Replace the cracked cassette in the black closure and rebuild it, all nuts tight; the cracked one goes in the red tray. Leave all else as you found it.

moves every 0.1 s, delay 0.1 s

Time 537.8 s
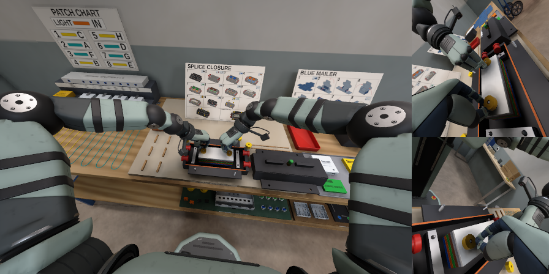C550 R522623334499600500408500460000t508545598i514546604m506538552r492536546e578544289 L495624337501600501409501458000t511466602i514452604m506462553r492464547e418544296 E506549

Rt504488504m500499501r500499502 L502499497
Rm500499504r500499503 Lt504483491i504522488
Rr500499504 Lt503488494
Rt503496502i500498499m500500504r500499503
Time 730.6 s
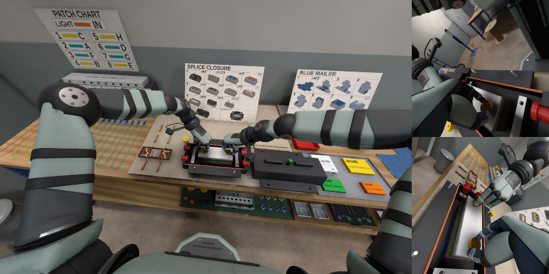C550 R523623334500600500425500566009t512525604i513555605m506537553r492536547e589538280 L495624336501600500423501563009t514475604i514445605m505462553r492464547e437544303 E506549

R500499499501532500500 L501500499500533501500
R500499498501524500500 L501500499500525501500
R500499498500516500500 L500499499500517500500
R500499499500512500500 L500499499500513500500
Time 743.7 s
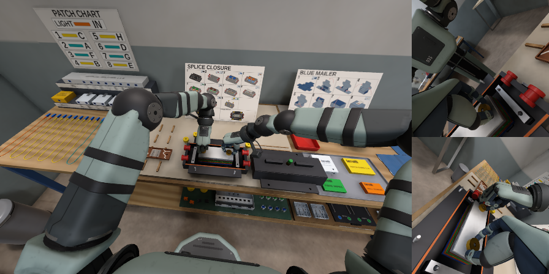C550 R523623334500600500407500536014t514520605i514555605m505538553r492536547e589540281 L493623336499600500508500600008t513475604i515448604m505462552r491464547e466546303 E506549

Rt501496500i500504500 Lt497503499i500496500
Rt500495499i500507499m500499504r500499504 Lt497508499i499492500m500501504r500501503
Rt499497500i499506500m500500505 Lt498509500i498490501m500501505r501502505
Ri499503500m500500505r500500505 Lm500500505r501502506
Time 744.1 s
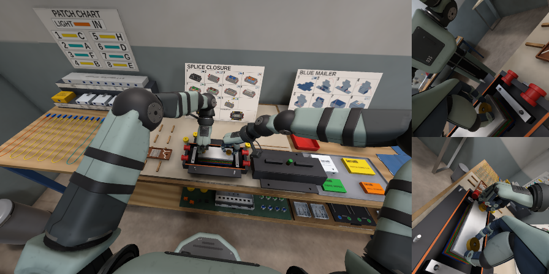C550 R523623334500600500407500537018t514517605i514558605m505537554r492536547e589540281 L494623336499600500508500600013t512479604i515443605m505462553r491464548e466546303 E506549

R500500499500499500500t499501500m500500505r500499505 L499500499t501502501i499498501m500500505
R500499499500497500500m500499504r500499504 L501501498500498499500t501499500i499502500m500500505r500500503
R500499499500494500500m500500502r500499503 L502501498500490499500i500502500r500500502
R499499499500488500500m500500502 L501500498500474500500
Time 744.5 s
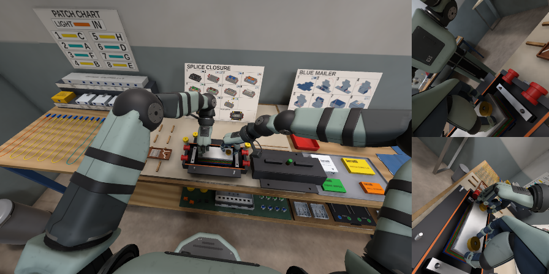C550 R523623334500600499406500534020t513517604i513562605m505536561r492534554e589540282 L495624336500600500506500600021t512484604i513438605m505463561r492466554e464546303 E506549

R499500499500483500500 L499499499500459500500
R498500499500479500500 L498499499500451499500
R498500499500478500500 L498499499500448499500
R499499499500478500500 L499499499500447500500
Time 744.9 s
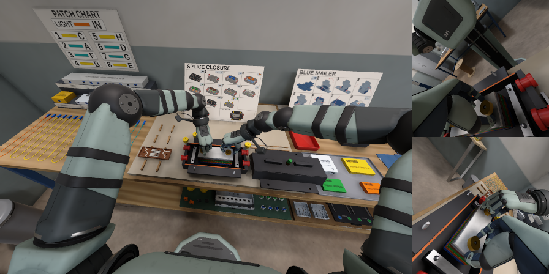C550 R523623334500600500401500513020t513517604i513562605m505537562r492534555e586541283 L495624336500600500457500591020t512483604i513438605m505463562r492466555e451544304 E506549

R500499499500478500500 L499498499500447500500
R500499499500478500500 L500498499500447499500e451499490
R500499499500478500500 L500498499500447499500
R500499499500478500500 L499499499500447500500
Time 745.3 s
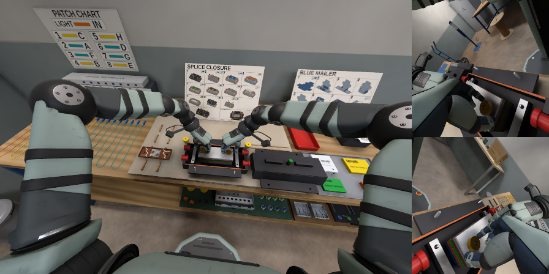C550 R523623334500600500402500481020t513517604i513562605m505537562r492534555e581542287 L495624335500600500406500535020t512483604i513438605m505463562r492466555e430541301 E506549

R500500499500479500500 L500499500500449500500
R500500499500482500500 L500499499501456499500
R501500499500487500500 L501499499501467499500
R501499499500493500500 L501499500501483500500
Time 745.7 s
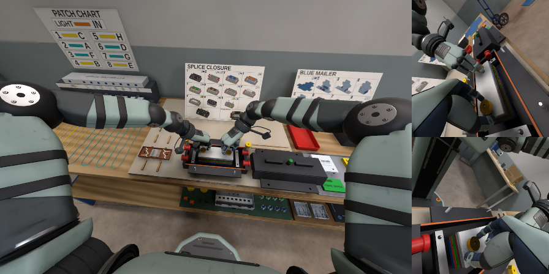C550 R523623334500600500412500453020t513517604i513562605m505537562r492534555e573543291 L495624335500600500406500465020t512483604i513438605m505463562r492466555e421539296 E506549

L501499500500495500500
hold
hold
R499500498501501500500 L500500498500496500500
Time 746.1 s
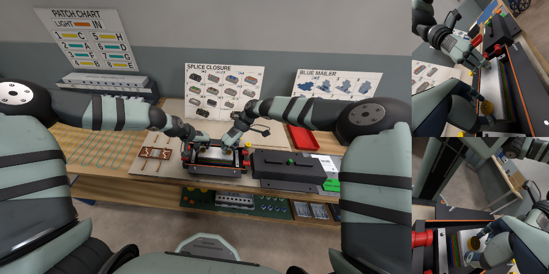C550 R523623334500600499415500447020t513517604i513562605m505537562r492534555e572543291 L495624336500600500412500452020t512483604i513438605m505463562r492466555e421538295 E506549

R499499497501502500500 L500500498500492500500
R500499497 L500499498500494500500
hold
hold
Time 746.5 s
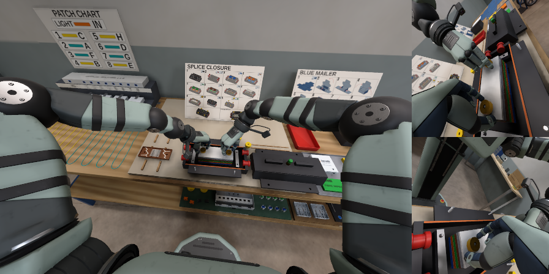C550 R523623334500600500414500449020t513517604i513562605m505537562r492534555e572543291 L495624335500600500416500445020t512483604i513438605m505463562r492466555e422537295 E506549

hold
hold
L501499499501499500500
hold
hold
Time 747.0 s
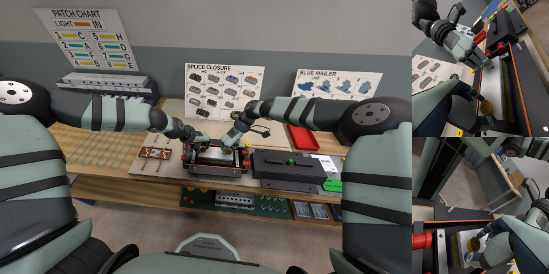C550 R523623334500600500414500449020t513517604i513562605m505537562r492534555e572543291 L495624335500600500417500445020t512483604i513438605m505463562r492466555e422537295 E506549

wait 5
Rt500503500i500497500 Lt501498500i500504500
Rt500505500i500495500 Lt501496500i500505500
Ri500495500 Li500505500
Rt500504500i500495500 Lt500496500i500506500
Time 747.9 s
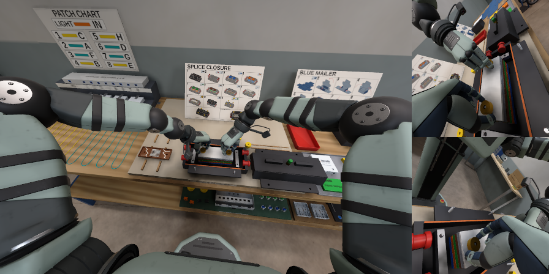C550 R523623334500600500414500449015t513520604i513559605m505537562r492534555e572543291 L495624335500600500417500445016t513481604i513442606m505463562r492466555e422537295 E506549

Rt499504500i500495500 Li500506500
Rt499504500i500497500 Lt500497500i500501499
Rt500504499i501494499 Lt500497500i500500499
Rt501514495i502484494m500500498r500500498 Lt500496500
Rt503524490i504474489m500500497 Lt500496499i501507498
Rt503528488i505472487r500500497 Lt501486496i503519495m500501498r500500498
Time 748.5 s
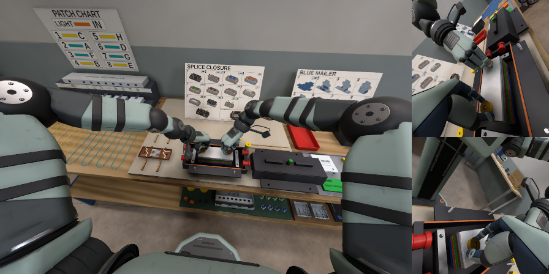C550 R523623334500600500414500449009t513524604i513554605m505537561r492534554e572543291 L495624335500600500417500445011t513476604i513443605m506463562r492466555e422537295 E506549

Rm500500497 L500499500t502477491i504528489m500500497
Rr500500498 Lt503474489i505529487r500500498
Rm500500497r500500498 Lt502473488i504529486m500500497r500500498
Rt504527489r500500498 Lr500500498
Lm500500497r500500498
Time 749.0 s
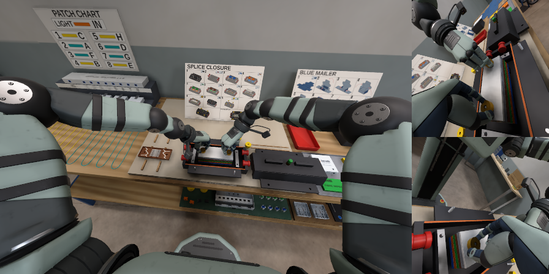C550 R523623334500600500414500449008t512525604i513554605m505537557r492534551e572543291 L495624335500600500417500444008t513475604i513446605m506463558r492466552e422537295 E506549

Rm500500498r500500498 Lr500500498
R500499499500505500500 L499499499500505500500e499506503
R500499499500515500500 L499499500500514501500m500500498r500500498e495507503
R500499498500522500500m500500498r500501499 L499499500500521501500
R501499498500524500500 L499499500500524500500
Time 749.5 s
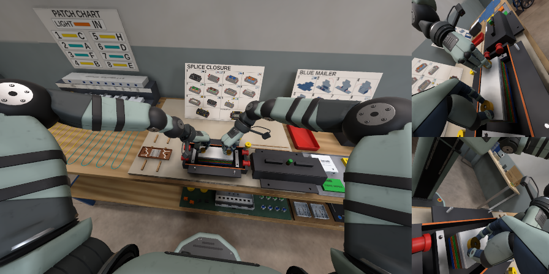C550 R523623334500600500408500461008t511525604i514554605m505537555r492534549e577542289 L495624336500600500410500456008t515475604i513446605m506463555r492466549e421539296 E506549

R500499499500524500500t508527488m500501498r500501499 L499499500500524500500t499474489m500499498r500499498
R500499499500523500500e518501492 L500499500500523500500
R500499499501522500500 L500499499500523500500
R500499500501522500500t513527488r500501499 L500499499500523500500t494475489r499499499
